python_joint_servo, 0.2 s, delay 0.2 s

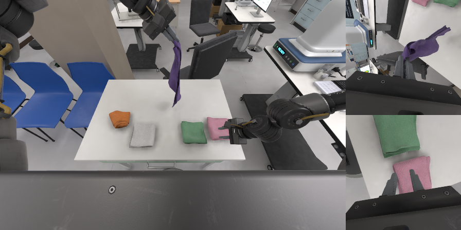R joints 102 53 -143 144 -26 -40 58, 358 -252 883, 31 31 -90, 94 0 33, 34. L joints 111 19 -89 85 -56 17 -4, 621 -11 1205, 25 -61 -75, -6 77 -64, 3. Torso joints 752. Base. Camera 119 0 1434, 53 0 -85, 0 -100 0
right.servo_j([1.778, 0.923, -2.504, 2.505, -0.454, -0.700, 1.019])
right.gripper.move(0.034)
left.servo_j([1.936, 0.332, -1.561, 1.475, -0.983, 0.290, -0.063])
left.gripper.move(0.003)
torso.move(0.752)
base.move(0.000, 0.000, 0.000)

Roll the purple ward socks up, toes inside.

left.servo_j([1.936, 0.333, -1.560, 1.476, -0.982, 0.290, -0.063])
left.gripper.move(0.001)
